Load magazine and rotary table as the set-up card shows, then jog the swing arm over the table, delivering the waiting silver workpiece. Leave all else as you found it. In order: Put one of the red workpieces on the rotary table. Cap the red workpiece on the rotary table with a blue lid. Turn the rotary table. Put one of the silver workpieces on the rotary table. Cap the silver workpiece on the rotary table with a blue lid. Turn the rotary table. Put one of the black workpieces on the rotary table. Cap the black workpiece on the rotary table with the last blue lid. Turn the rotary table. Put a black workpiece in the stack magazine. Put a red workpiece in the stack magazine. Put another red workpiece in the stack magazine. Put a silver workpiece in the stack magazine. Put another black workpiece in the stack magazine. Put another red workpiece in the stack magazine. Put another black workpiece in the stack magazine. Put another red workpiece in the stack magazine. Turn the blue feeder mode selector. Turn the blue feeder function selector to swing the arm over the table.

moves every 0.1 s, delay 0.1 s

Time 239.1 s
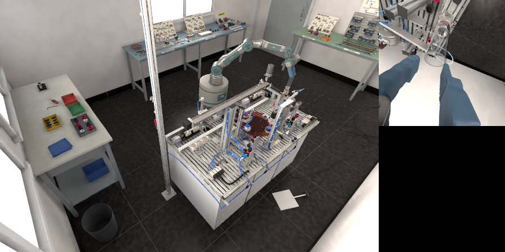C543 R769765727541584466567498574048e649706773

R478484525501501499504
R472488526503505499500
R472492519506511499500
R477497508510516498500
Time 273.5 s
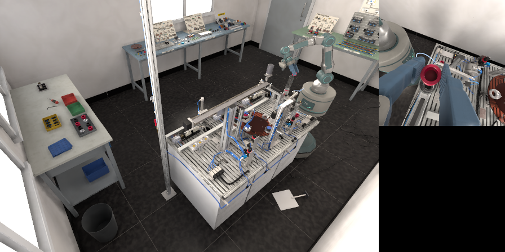C543 R763761716546574450426501433037e824686748

R498513505
R501510501
R501507500
R502502500500500500500
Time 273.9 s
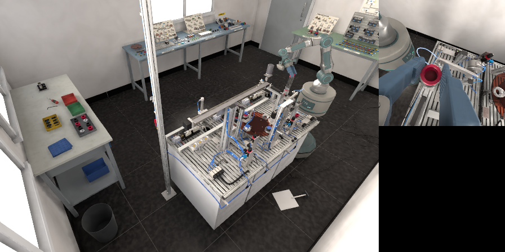C543 R762767717546574451426501433037e822687748

hold
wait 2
R501499499500500500510
hold
hold
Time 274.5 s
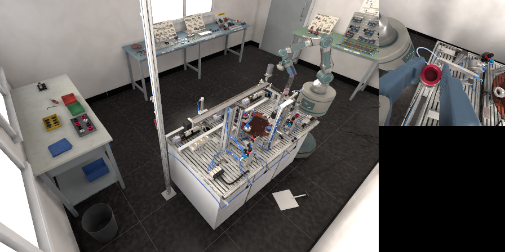C543 R762767717546573451426502433037e822687748

hold
hold
hold
hold
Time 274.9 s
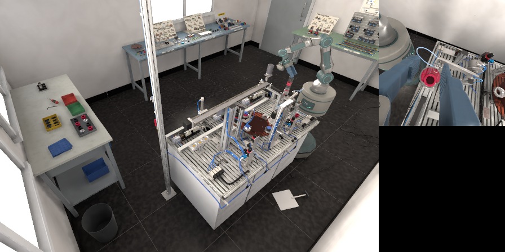C543 R762767717546573451426502433047e822687748

hold
R501497500
R500489499500500500497
R497482501500500500493
R487485511499499500500
R475495521498499498500
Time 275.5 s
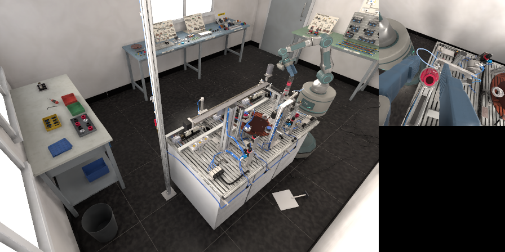C543 R760762718547573451426501432040e820688749

R465511524497498497500
R462525520496497497500
R466540508495497496500
R472550497495497496500
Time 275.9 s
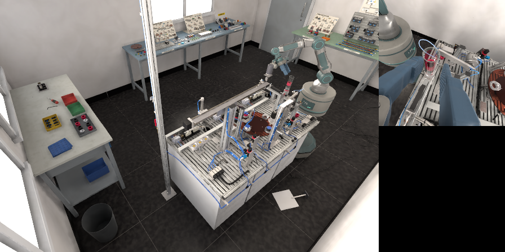C543 R744769727551569449429501430040e800700753

R475555491496497497500
R478556491497498498500
R485556491497498498500
R493556491
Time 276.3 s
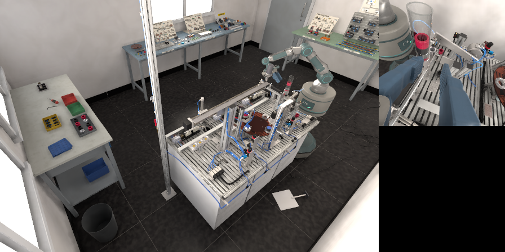C543 R733793724557563447432501427040e783717753

R500556490498499500500
R506553490
R508551490500500500500
R509549490500500500500
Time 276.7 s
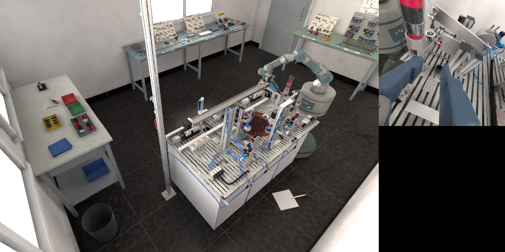C543 R734820719560560447433500425040e775728751

R510544492
R510537493
R510531494
R511527494
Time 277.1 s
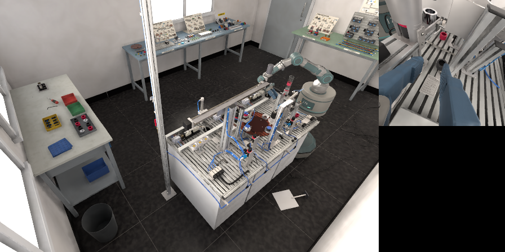C543 R737836716560560447433500425040e771735750

R510522495
R508518497
R505510499
hold
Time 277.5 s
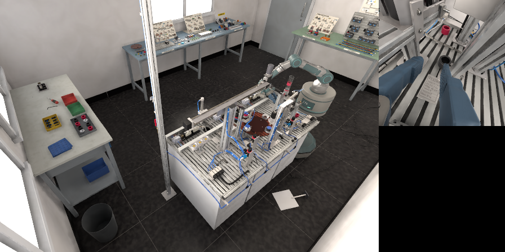C543 R741845714560560447433500425040e770738749

hold
hold
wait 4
R500499500
hold
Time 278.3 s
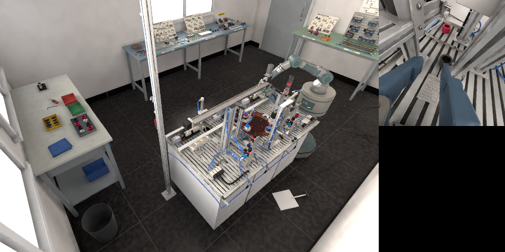C543 R741846714559560447433500425040e770738749

hold
R502498500
R505499496499502500479
R511500490499504499500
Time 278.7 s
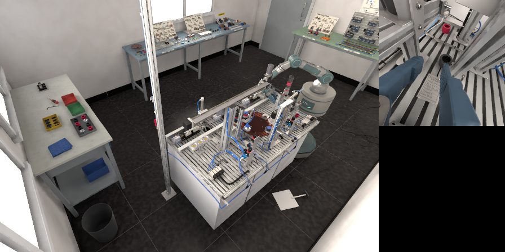C543 R741846714559560446433500426040e770738749

R515501486499506498500
R516501486498506499500
R514501487498505499500
R512501488
